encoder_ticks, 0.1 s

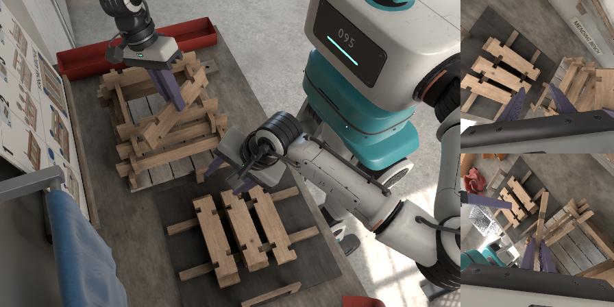R joints 114 34 -108 80 -51 86 10, 486 -135 1053, -17 30 -94, 49 -80 -34, 11. L joints 92 40 -86 111 88 -71 -75, 469 61 986, 21 -33 -92, 50 -77 40, 64. Torso joints 365. Base. Camera 658 411 1709, -27 -47 -84, -87 49 1
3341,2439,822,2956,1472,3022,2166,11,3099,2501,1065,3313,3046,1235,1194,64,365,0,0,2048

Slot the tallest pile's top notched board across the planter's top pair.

3344,2408,820,2893,1407,3091,2003,0,3101,2449,1030,3252,3015,1179,1330,64,365,0,0,2048
